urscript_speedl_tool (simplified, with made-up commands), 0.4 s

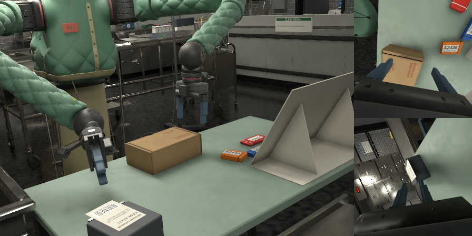R -210 391 872, 30 37 -88, -6 93 37, 30. L 24 375 1261, -7 99 -7, 68 0 -74, 101. Base. Camera 504, -2 28 96, 100 6 0

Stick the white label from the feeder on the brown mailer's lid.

right: speedl(in_tool([0.015, 0.023, 0.098, 0.04, 0.01, -0.13]), a=5)
right: rq_move(185)
left: speedl(in_tool([0.001, 0.001, 0.001, 0.00, 0.00, 0.00]), a=5)
left: rq_move(20)
set_base([0.000, 0.000, 0.000])
